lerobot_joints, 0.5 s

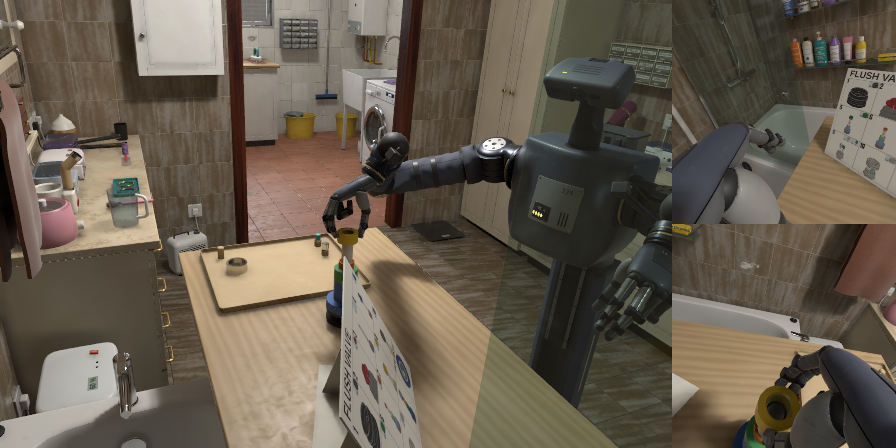R joints 67 42 -43 110 44 -101 83, 595 -212 231, 19 30 -93, 84 -54 0, 40, tips 15 19 124, 24 75 125, 6 75 125, -10 42 56, -22 42 51. L joints 87 81 -64 125 59 -73 83, 529 341 291, 41 -26 -88, -83 -51 -23, 96, tips 15 13 123, 24 -105 124, 6 -106 125, -10 -40 66, -21 -39 59. Torso joints 672. Base. Camera 1275 635 727, -55 -73 -40, -81 59 4
{"right_j1.pos": 67.0, "right_j2.pos": 41.9, "right_j3.pos": -43.2, "right_j4.pos": 109.7, "right_j5.pos": 44.4, "right_j6.pos": -101.0, "right_j7.pos": 82.6, "right_grip.pos": 42, "right_thumb_x.pos": 14.8, "right_thumb_y.pos": 19.4, "right_thumb_z.pos": 124.3, "right_index_x.pos": 24.0, "right_index_y.pos": 75.2, "right_index_z.pos": 125.4, "right_middle_x.pos": 6.1, "right_middle_y.pos": 74.6, "right_middle_z.pos": 125.2, "right_ring_x.pos": -10.0, "right_ring_y.pos": 42.0, "right_ring_z.pos": 56.2, "right_little_x.pos": -21.8, "right_little_y.pos": 41.7, "right_little_z.pos": 50.8, "left_j1.pos": 86.8, "left_j2.pos": 80.8, "left_j3.pos": -64.2, "left_j4.pos": 124.8, "left_j5.pos": 59.2, "left_j6.pos": -72.8, "left_j7.pos": 82.8, "left_grip.pos": 100, "left_thumb_x.pos": 15.0, "left_thumb_y.pos": 12.5, "left_thumb_z.pos": 122.8, "left_index_x.pos": 24.1, "left_index_y.pos": -105.5, "left_index_z.pos": 124.4, "left_middle_x.pos": 6.3, "left_middle_y.pos": -106.1, "left_middle_z.pos": 125.4, "left_ring_x.pos": -9.7, "left_ring_y.pos": -40.4, "left_ring_z.pos": 65.9, "left_little_x.pos": -21.1, "left_little_y.pos": -39.3, "left_little_z.pos": 59.2, "t1.pos": 672.4, "forward.pos": 0.0, "left.pos": 0.0, "turn_left.pos": 0.0}

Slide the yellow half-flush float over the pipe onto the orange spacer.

{"right_j1.pos": 66.2, "right_j2.pos": 42.9, "right_j3.pos": -44.4, "right_j4.pos": 110.2, "right_j5.pos": 44.2, "right_j6.pos": -99.5, "right_j7.pos": 83.4, "right_grip.pos": 27, "right_thumb_x.pos": 16.6, "right_thumb_y.pos": 36.3, "right_thumb_z.pos": 121.2, "right_index_x.pos": 22.9, "right_index_y.pos": 65.8, "right_index_z.pos": 124.3, "right_middle_x.pos": 6.0, "right_middle_y.pos": 67.3, "right_middle_z.pos": 123.7, "right_ring_x.pos": -10.2, "right_ring_y.pos": 42.2, "right_ring_z.pos": 56.0, "right_little_x.pos": -21.5, "right_little_y.pos": 41.7, "right_little_z.pos": 50.7, "left_j1.pos": 86.9, "left_j2.pos": 80.7, "left_j3.pos": -64.1, "left_j4.pos": 124.7, "left_j5.pos": 59.3, "left_j6.pos": -73.0, "left_j7.pos": 82.8, "left_grip.pos": 100, "left_thumb_x.pos": 15.0, "left_thumb_y.pos": 12.7, "left_thumb_z.pos": 123.2, "left_index_x.pos": 24.0, "left_index_y.pos": -105.4, "left_index_z.pos": 124.9, "left_middle_x.pos": 6.3, "left_middle_y.pos": -106.1, "left_middle_z.pos": 125.4, "left_ring_x.pos": -9.8, "left_ring_y.pos": -40.6, "left_ring_z.pos": 65.1, "left_little_x.pos": -20.8, "left_little_y.pos": -39.4, "left_little_z.pos": 59.3, "t1.pos": 671.4, "forward.pos": 0.0, "left.pos": 0.0, "turn_left.pos": 0.0}
